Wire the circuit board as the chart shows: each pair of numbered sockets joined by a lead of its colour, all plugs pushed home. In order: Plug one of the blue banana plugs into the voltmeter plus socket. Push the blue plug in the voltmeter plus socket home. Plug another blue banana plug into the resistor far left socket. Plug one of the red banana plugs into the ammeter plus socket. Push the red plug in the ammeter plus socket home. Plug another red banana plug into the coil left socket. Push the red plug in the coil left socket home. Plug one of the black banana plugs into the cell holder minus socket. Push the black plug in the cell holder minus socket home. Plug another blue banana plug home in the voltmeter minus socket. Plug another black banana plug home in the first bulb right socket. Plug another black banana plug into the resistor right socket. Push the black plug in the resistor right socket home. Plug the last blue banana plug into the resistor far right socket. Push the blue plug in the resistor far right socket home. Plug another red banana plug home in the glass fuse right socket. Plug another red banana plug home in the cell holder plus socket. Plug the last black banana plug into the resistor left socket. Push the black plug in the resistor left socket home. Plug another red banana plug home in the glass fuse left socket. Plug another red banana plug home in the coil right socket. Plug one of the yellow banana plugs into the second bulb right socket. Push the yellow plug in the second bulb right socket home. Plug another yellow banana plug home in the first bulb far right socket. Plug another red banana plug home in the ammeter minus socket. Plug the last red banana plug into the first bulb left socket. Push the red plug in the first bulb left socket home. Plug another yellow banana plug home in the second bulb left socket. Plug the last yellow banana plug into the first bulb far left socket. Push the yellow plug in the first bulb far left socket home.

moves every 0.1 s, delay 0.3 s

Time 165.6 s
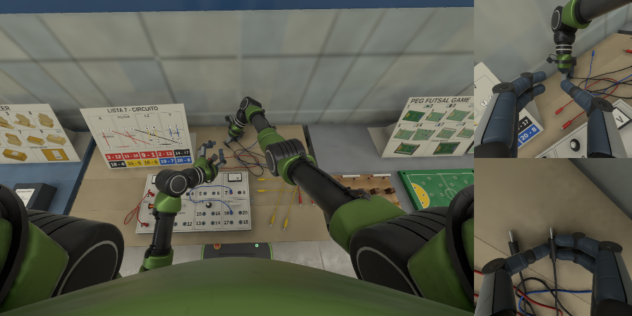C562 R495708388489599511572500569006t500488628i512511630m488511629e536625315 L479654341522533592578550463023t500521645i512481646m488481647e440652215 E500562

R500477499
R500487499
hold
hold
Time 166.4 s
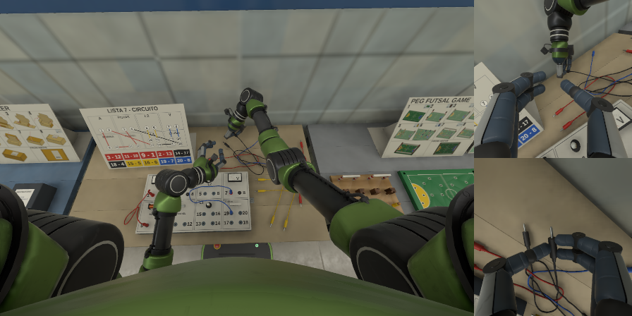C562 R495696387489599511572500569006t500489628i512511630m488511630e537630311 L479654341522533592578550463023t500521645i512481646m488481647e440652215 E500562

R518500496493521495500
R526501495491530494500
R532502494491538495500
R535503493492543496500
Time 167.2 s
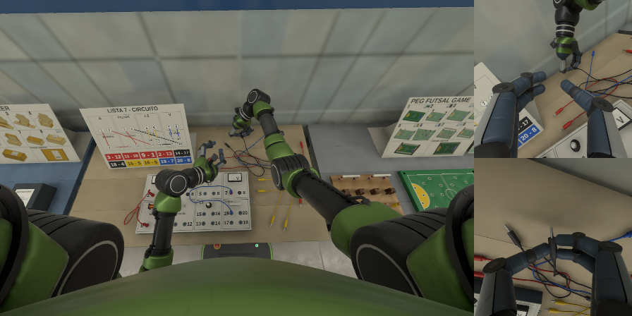C562 R506696386499600502594500534006t500489628i512511630m488511630e542634306 L479654341523533592578550463023t500521645i512481646m488481647e440652215 E500562

R537505486500548500500
R536505485500548500500i500496499m500494497
R536505484501548500500
R536506483501548500500
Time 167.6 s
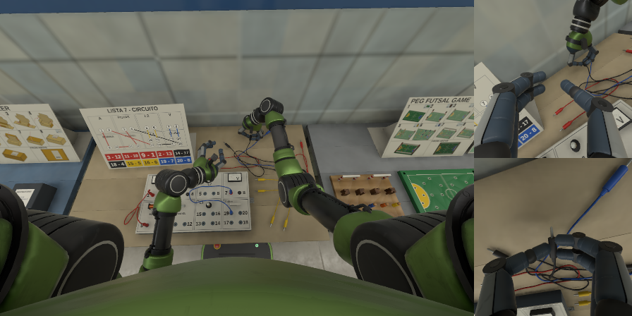C562 R518698383500600500598500480006t500489628i512511630m488511630e548644294 L479654341523533592578550463023t500521645i512481646m488481647e440652215 E500562

R536506483501547500500
R533508484500545500500
R528512486500538500500
R523517489500529499500
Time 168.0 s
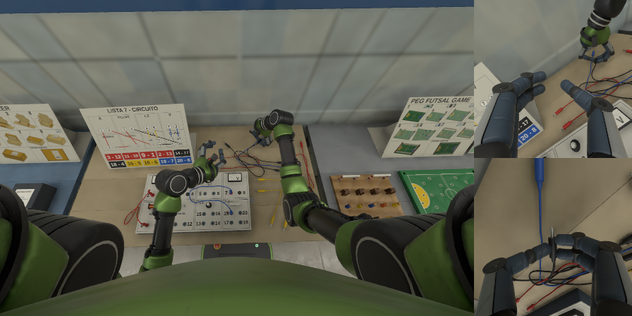C562 R530699378500600500574500432006t500489628i512511631m488511630e552651281 L479654341523533592578550463023t500521645i512481646m488481647e440652215 E500562

R515520492500518499500
R509521494t500503499i500497499m500496498
R503517496t500501499i500499499m500499499
R501512498t500499500i500501500m500501500
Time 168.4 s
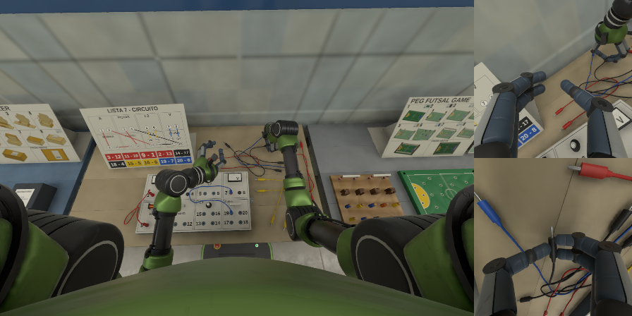C562 R540702374499600500537500407006t500488628i512511631m488511630e553654272 L479654341523533592578550463023t500521645i512481646m488481647e440652215 E500562

Rt500498500i500502500m500502500
R500504499t500497500i500504501m500503500
R500497499t500496500i500505500m500504500
R500490499t500493501i500507500m500506500
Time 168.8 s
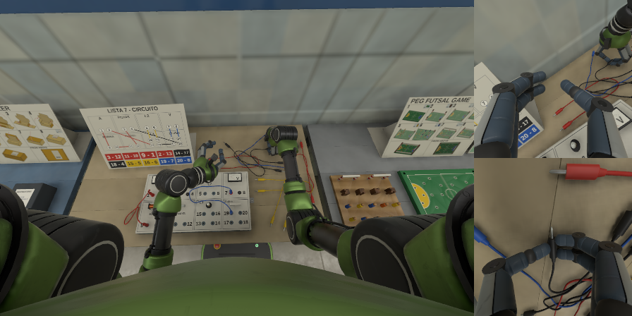C562 R542707373500600500529500404007t500488628i512512630m488512630e553654270 L479654341522533592578550463023t500521645i512481646m488481647e440652215 E500562

R501478499500499500500t500493501i500506500
R503469500501497498500t500499501i500499500m500500501
R509467502502491492500t500504500i500496500m500497500
R517471504504484485500t500502500i500497500m500498500
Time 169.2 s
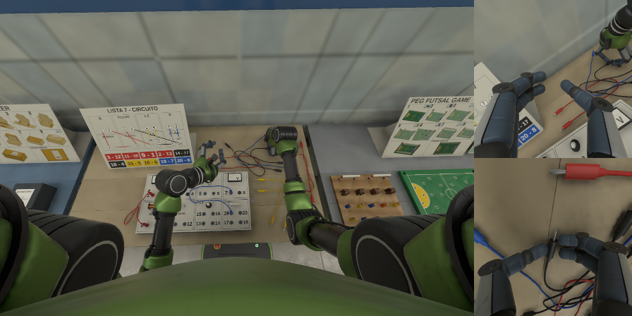C562 R542707372500600500529500404016t500483628i512517631m488516630e553654270 L479654341522533592578550463023t500521645i512481646m488481647e440652215 E500562

R526478508506474476500t500501500m500499500
R533484511508465468500t500503499i500497499m500497499
R535486515508459463500t500501500i500499500m500499500
R534485518509456461500
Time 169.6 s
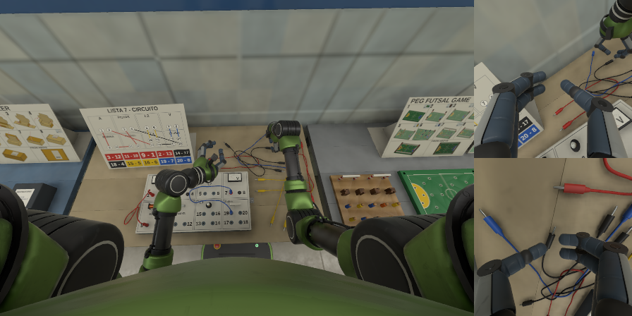C562 R545697373507600502537500407016t500483629i512516631m488516630e553654270 L479654341522533592578550463023t500521645i512481646m488481647e440652215 E500562

R529481522508456460500t500499501m500501501
R524479523508455460500
R516476525507455460500i500501500
R509475525507455460500
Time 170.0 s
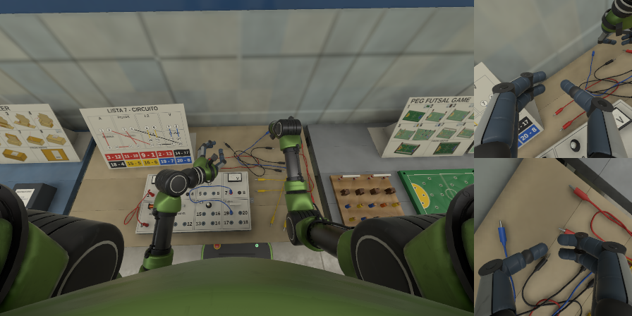C562 R555692377535592518565490425013t500484629i512515630m488514630e553655269 L479654341522533592578550463023t500521645i512481646m488481647e440652215 E500562

R502474524506455459500
R495475523506455459500
R488476520505455459500
R482478518505455460500
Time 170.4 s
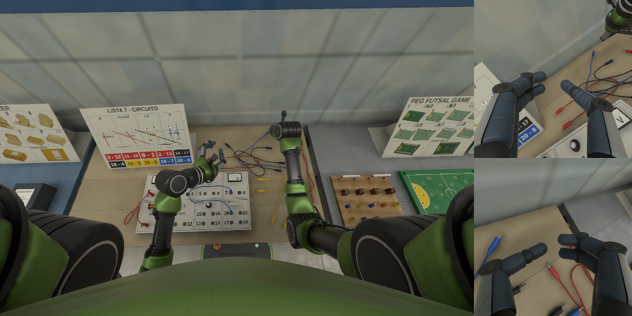C562 R563684387555565553583456467015t500483629i512515630m488515631e554655267 L479654341522533592578550463023t500521645i512481646m488481647e440652215 E500562

R477481514504454460500
R473485510503454460500
R469489505502454459500
R466493501502455459500
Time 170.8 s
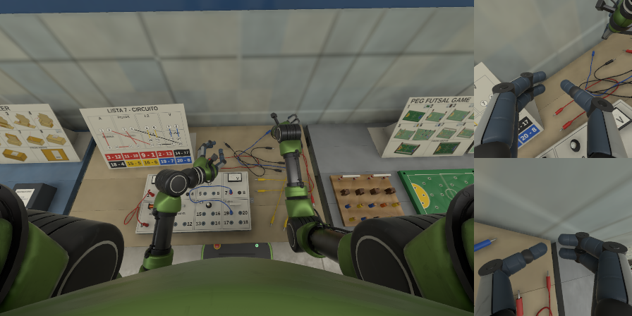C562 R560675395544537582563422501015t500483629i512516630m488515631e554656264 L479654341522533592578550463023t500521645i512481646m488481647e440652215 E500562

R464498495501455460500
R464503490501455460500
R466509485500454460500
R468513481500454459500
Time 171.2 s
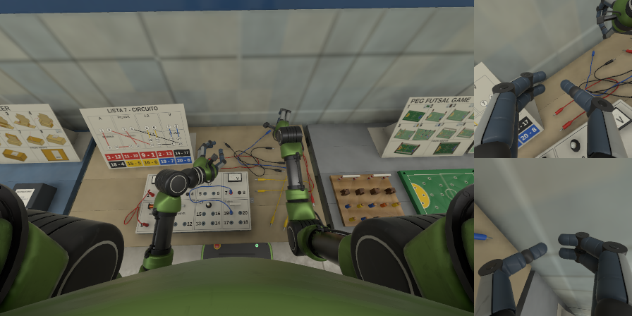C562 R550670398510521597516403519015t500483629i512516630m488515631e554656262 L479654341522533592578550463023t500521645i512481646m488481647e440652215 E500562

R472517476499454459500
R475521472498455459500
R481525468497455460500
R487527465497455460500
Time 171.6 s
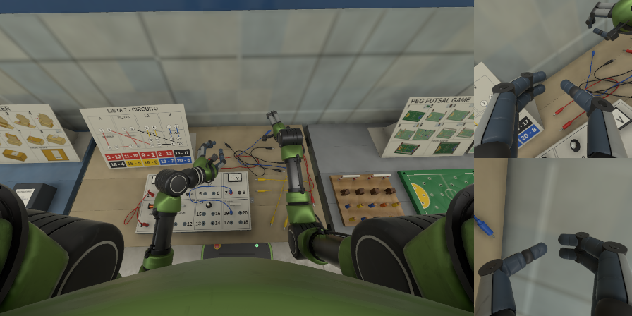C562 R538672394470525592463408513015t500483629i512516630m488515631e554656260 L479654341522533592578550463023t500521645i512481646m488481647e440652215 E500562

R495528463496455460500
R502529462496455459500
R509529461495455459500
R515528461495454459500
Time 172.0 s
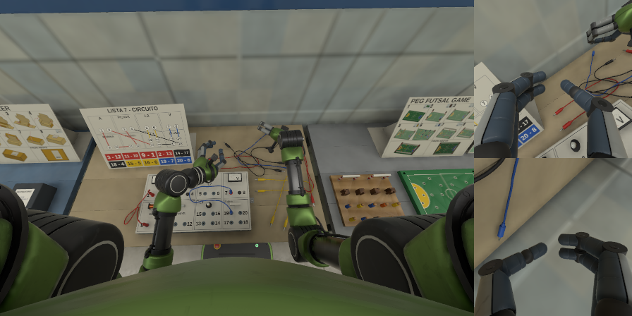C562 R530679384445547569426435485015t500483629i512516630m488515631e554657258 L479654341522533592578550463023t500521645i512481646m488481647e440652215 E500562

R523525463494455460500
R529522464493455460500
R535519467492456460500
R537515471492457460500
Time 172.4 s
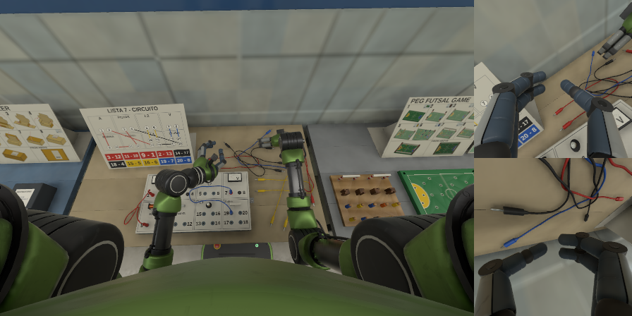C562 R532689371446576537421470447015t500483629i512516630m488515631e554657256 L479654341522533592578550463023t500521645i512481646m488481647e440652215 E500562

R536510477493462465500
R530506483494469472500
R522504489496479481500
R512503494498488489500
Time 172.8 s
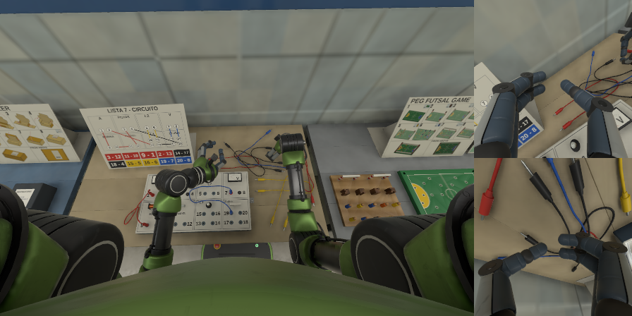C562 R543696359474596510448495415015t500483629i512516630m488515631e554657254 L479654341522533592578550463023t500521645i512481646m488481647e440652215 E500562

R506502497
hold
hold
hold
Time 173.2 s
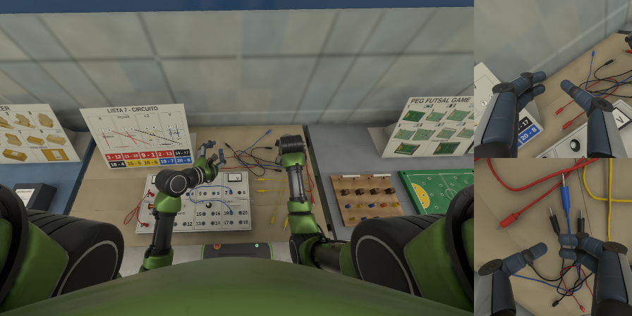C562 R552698355498600501474500404015t500483629i512516630m488515631e555657253 L479654341522533592578550463023t500521645i512481646m488481647e440652215 E500562

hold
R501505498500499500500
R503510496499498500500
R506517494499497500500
R508522493500496500500
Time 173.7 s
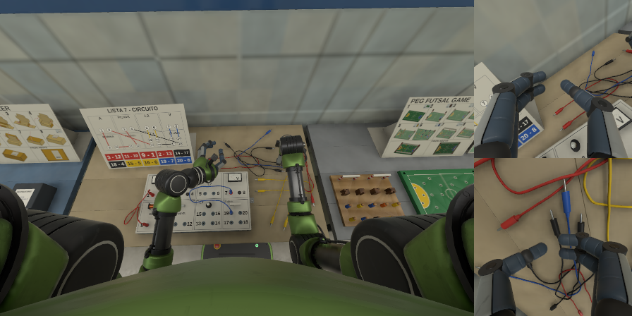C562 R552698354500600500475500403015t500483629i512516630m488515631e555657252 L479654341522533592578550463023t500521645i512481646m488481647e440652215 E500562

R507525494
R505525495500498500500t500504500i500496500m500496500
R503521497t500505500i500495500m500495500
R501516499500499500500t500505500i500495500m500495500
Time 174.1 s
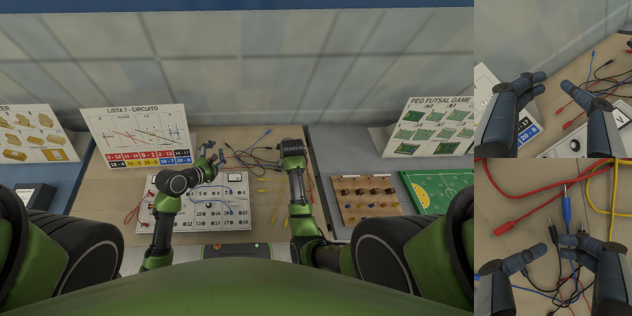C562 R554703353500600500479500402015t500483629i512516630m488515631e555657251 L479654341522533592578550463023t500521645i512481646m488481647e440652215 E500562

R500511500t500501500i500495500m500499500
Rt500501500i500499500m500498499
R500509498t500503499i500497499m500496498
R500505498t500506497i500496498m500494497
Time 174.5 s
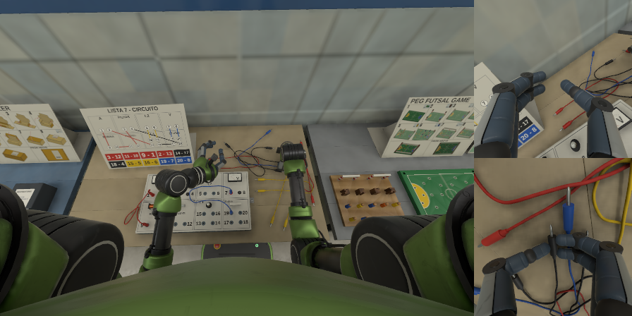C562 R555708353500600500480500402007t500488629i512512630m488512631e555657249 L479654341522533592578550463023t500521645i512481646m488481647e440652215 E500562

R500497498
R500487499
R500475499
R500466500
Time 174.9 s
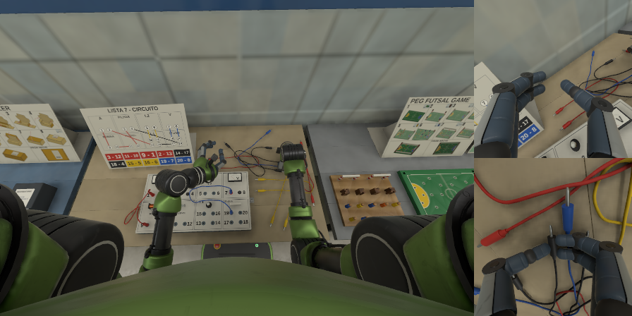C562 R555708352500600500480500402006t500488628i512511629m488512630e555657249 L479654341522533592578550463023t500521645i512481646m488481647e440652215 E500562

R500469499
R500477500
R500488500
hold
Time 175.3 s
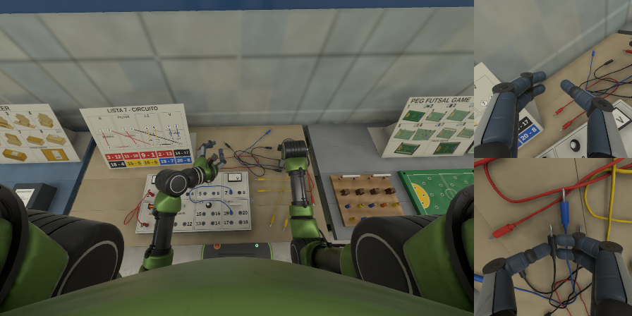C562 R555700352500600500480500402006t500488628i512512630m488511630e555657249 L479654341522533592578550463023t500521645i512481646m488481647e440652215 E500562

hold
hold
hold
R497499505500502500500
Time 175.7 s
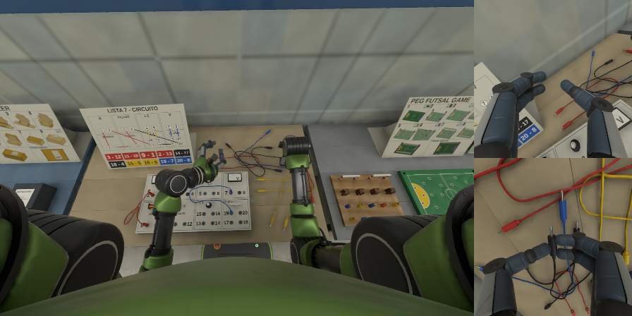C562 R555696352500600500480500402006t500488628i512512630m488511630e555657250 L479654341522533592578550463023t500521645i512481646m488481647e440652215 E500562

R494498513500505500500
R489497525500510500500
R484496537500514500500
R480497545500517500500
R476498550500518499500
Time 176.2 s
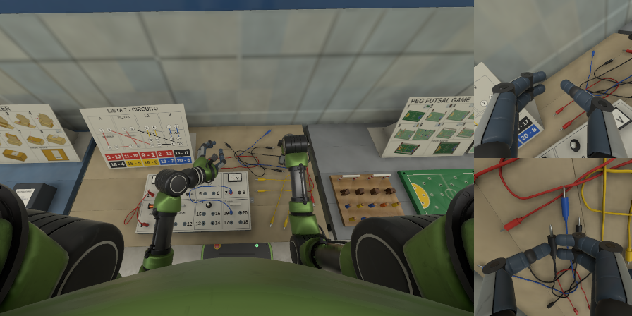C562 R554695355500600500477500403006t500488628i512512630m488511630e555657252 L479654341522533592578550463023t500521645i512481646m488481647e440652215 E500562

R472501550500519499500
R468503549501520500500
R465505547501520500500
R463507545501520500500
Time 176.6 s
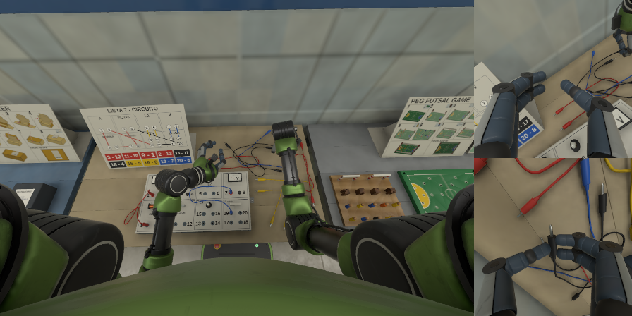C562 R549694367500600499462499407006t500488628i512512630m488511630e553655267 L479654341522533592578550463023t500521645i512481646m488481647e440652215 E500562

R463510541501518500500
R465514537501516500500
R471519530501511500500
R476524523501507500500
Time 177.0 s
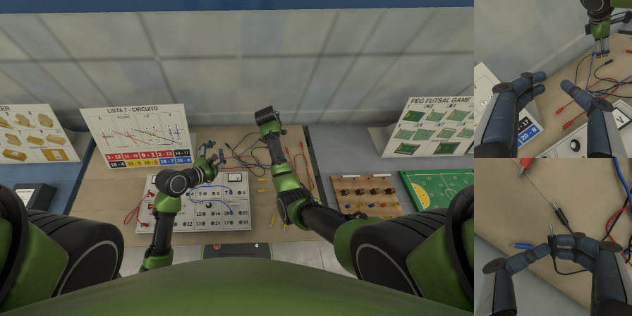C562 R538696382500600499443499418006t500488628i512512630m488511630e547649285 L479654341522533592578550463023t500521645i512481646m488481647e440652215 E500562

R484526515
R489524509t500504498i500497498m500496498
R494519504t500501500i500499500m500499500
R497513502t500499500i500501500m500501500
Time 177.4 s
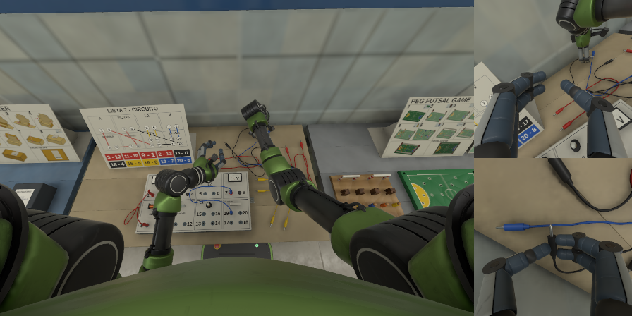C562 R527703394500600500431500428006t500488628i512512630m488511630e540640298 L479654341522533592578550463023t500521645i512481646m488481647e440652215 E500562

R499507500500500500500t500498500i500502500m500502500
R500504499t500496500i500503500m500503500
R500500499t500495500i500504500m500504500
R501494499t500493501i500506500m500507500
